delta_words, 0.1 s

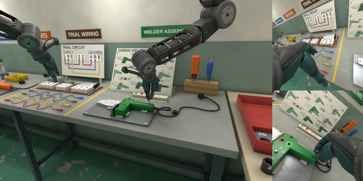R 48 311 708, 0 100 5, 38 -5 92, 1, tips 15 39 124, 24 56 125, 7 54 125, -10 41 60. L -392 204 750, 14 99 7, 37 1 -93, 96, tips 15 12 123, 21 -106 124, 4 -106 125, -13 -107 122. Base. Camera 399, -2 36 93, 100 4 0

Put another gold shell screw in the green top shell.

R down 1 tipaway 0 close 1t500503499i499498499m500498499r500500501 B500500500
